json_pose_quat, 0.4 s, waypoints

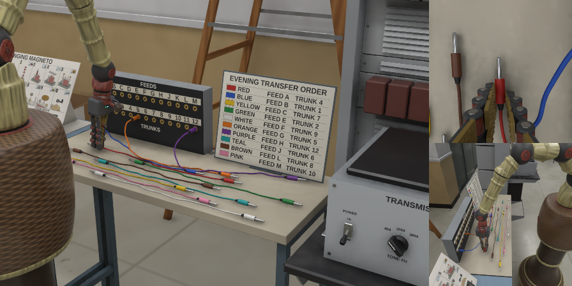R 574 305 28, -6 13 -99, 99 15 -4, 13. Base. Camera -649 -1320 803, 70 61 -36, 65 -76 -1
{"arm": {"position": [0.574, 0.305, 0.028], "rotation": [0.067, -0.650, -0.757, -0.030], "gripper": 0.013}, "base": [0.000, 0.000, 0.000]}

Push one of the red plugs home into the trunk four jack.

{"arm": {"position": [0.591, 0.295, 0.130], "rotation": [0.058, -0.760, -0.646, -0.044], "gripper": 0.000}}
